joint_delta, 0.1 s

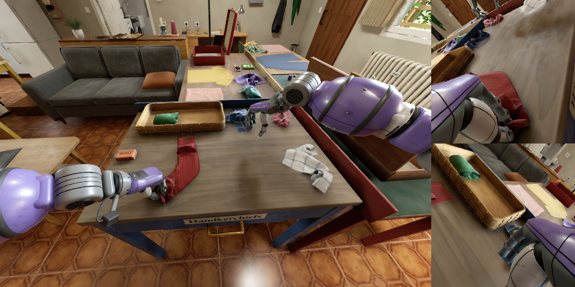R joints 105 52 -77 93 70 -56 19, 610 -200 908, 0 0 -100, 91 42 0, 52, tips 15 13 124, 21 80 125, 4 81 125, -13 81 121. L joints 104 70 -104 130 47 -37 32, 413 157 817, 3 -2 -100, -72 70 -4, 0, tips 16 -37 126, 22 -53 126, 3 -50 126, -13 -47 122. Torso joints 385. Base. Head -5 45. Camera 181 -7 1267, 70 -6 -71, -9 -100 0

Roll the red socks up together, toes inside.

R500499500499500500500501t500500500i500500500m500500500r500500501 L499498499496500501500500t501478491i498512495m502508496r500499500 B500500500 E500501
